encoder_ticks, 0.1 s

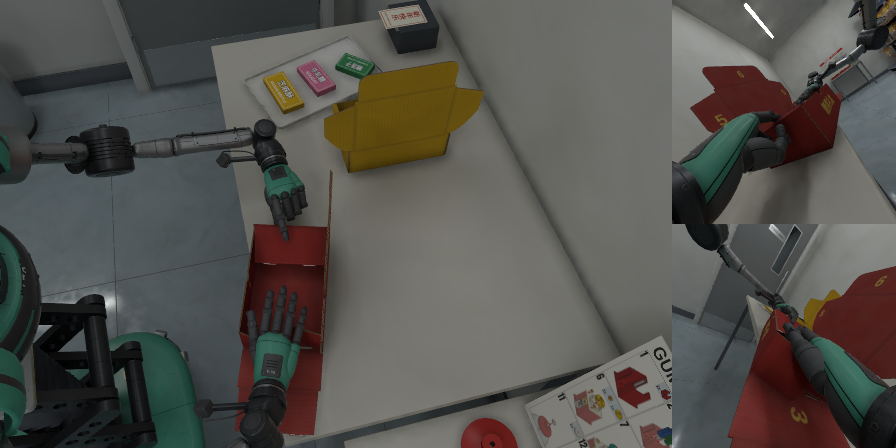R joints 10 32 -10 102 93 -59 -61, 465 -120 789, 13 52 -84, 42 74 53, 30, tips 56 104 74, 27 143 97, 4 153 102, -18 145 97, -40 123 85. L joints 53 20 -28 42 116 -87 -100, 569 105 808, 0 -71 -71, 0 71 -71, 0, tips 32 -77 95, 29 -112 120, 6 -40 64, -10 -37 58, -22 -38 55. Torso joints 219. Base. Camera 450 -546 1842, 18 51 -84, 94 -33 0
2161,2414,1938,3206,3109,1381,1352,30,56,104,74,27,143,97,4,153,102,-18,145,97,-40,123,85,2650,2280,1729,2523,3369,1062,912,0,32,-77,95,29,-112,120,6,-40,64,-10,-37,58,-22,-38,55,219,0,0,2048

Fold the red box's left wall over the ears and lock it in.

2160,2407,1934,3190,3109,1381,1334,31,56,103,76,27,143,98,4,153,102,-18,145,97,-41,121,86,2570,2323,1746,2650,3369,1109,949,0,33,-78,95,29,-93,126,6,-40,64,-10,-37,58,-21,-37,55,218,0,0,2048
